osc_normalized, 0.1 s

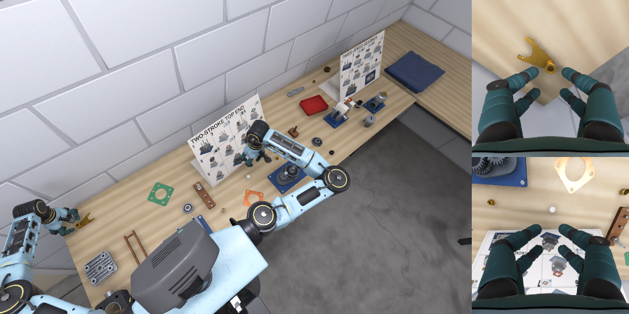R 318 -418 182, 0 0 -100, -8 100 0, 23, tips 19 -20 131, 19 19 131, -19 20 131, -19 -20 131. L 575 366 58, 1 0 -100, -71 71 -1, 32, tips 18 24 131, 19 -24 131, -19 -24 131, -19 23 131. Base. Camera 19 -59 1068, 35 -31 -88, -60 -80 4

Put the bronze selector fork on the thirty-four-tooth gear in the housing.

[0.002, 0.001, 0.000, 0.000, 0.000, 0.000, 0.58, 0.000, 0.000, 0.000, 0.000, 0.000, 0.000, 0.000, 0.000, 0.000, 0.000, 0.000, 0.000, -0.012, 0.011, 0.003, -0.001, 0.003, 0.269, 0.43, 0.000, 0.000, 0.000, 0.000, 0.000, 0.000, 0.000, 0.000, 0.000, 0.000, 0.000, 0.000, 0.000, 0.000, 0.000]
